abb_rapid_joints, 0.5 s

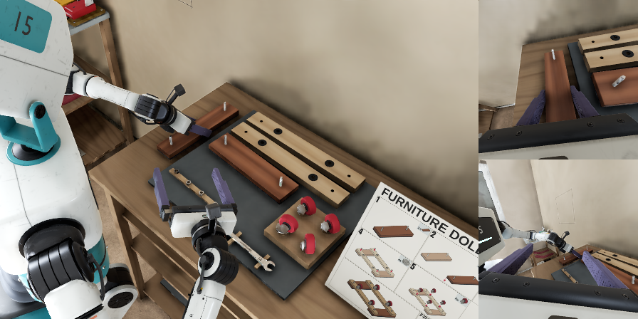R joints 10 57 -8 133 -55 47 -33, 352 -68 255, 15 99 -7, 94 -16 -29, 128. L joints 45 57 -60 122 -156 83 77, 529 307 19, 65 22 -73, 32 -95 0, 62. Torso joints 297. Base. Camera 130 -770 1076, 31 61 -73, 90 -44 1
T_ROB_R: MoveAbsJ [10.4,56.6,-7.9,133.0,-55.2,46.7,-33.0], vmax, fine, tool0;
T_ROB_R: g_MoveTo 128.0;
T_ROB_L: MoveAbsJ [44.5,57.4,-59.9,121.7,-156.4,82.8,77.4], vmax, fine, tool0;
T_ROB_L: g_MoveTo 62.4;
Set_torso [297.3];
Set_base [0.0,0.0,0.0];

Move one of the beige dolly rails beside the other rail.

T_ROB_L: MoveAbsJ [44.8,57.5,-59.7,121.9,-155.9,83.1,77.2], vmax, fine, tool0;
T_ROB_L: g_MoveTo 86.4;
